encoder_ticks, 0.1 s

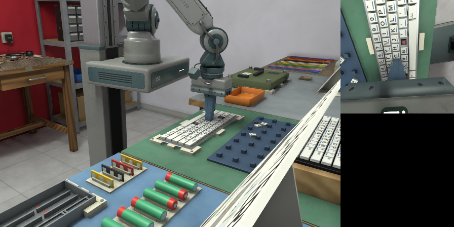R joints -111 -53 -129 122 -69 42 127, 429 -196 28, 0 0 -100, -99 12 0, 0. Torso joints 523. Base. Camera 712 -971 324, -45 83 -33, 88 48 1
790,1444,582,3439,1266,2522,3490,0,523,0,0,2048

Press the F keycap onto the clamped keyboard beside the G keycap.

793,1452,609,3424,1301,2544,3469,30,522,0,0,2048
